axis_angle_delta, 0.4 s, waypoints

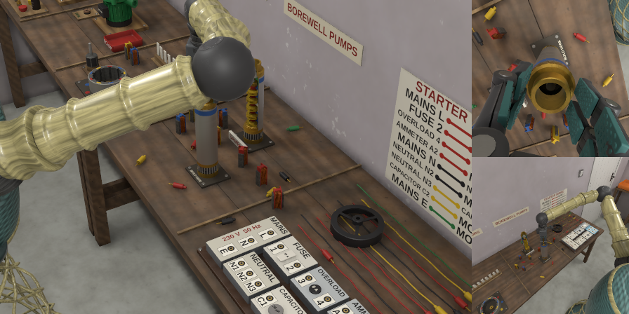R 675 -195 270, 0 -1 -100, -60 80 0, 52. Base. Camera -386 -1409 1248, 56 58 -59, 72 -70 -1

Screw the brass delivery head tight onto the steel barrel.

position: 0.0 0.1 0.0; rotation: 0.02 0.01 1.00 5.3
base: 0.0 0.0 0.0
